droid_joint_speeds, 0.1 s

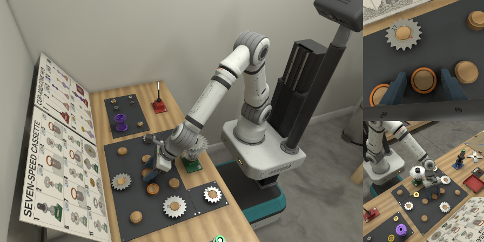R joints -23 21 110 -51 30 -97, 629 148 29, 56 -18 -81, -31 -95 0, 57. Torso joints 320. Camera 721 701 762, -28 -70 -66, -94 35 3

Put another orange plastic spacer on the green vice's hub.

[0.00, 0.00, 0.00, 0.00, 0.00, 0.00, 0.70, 0.000]
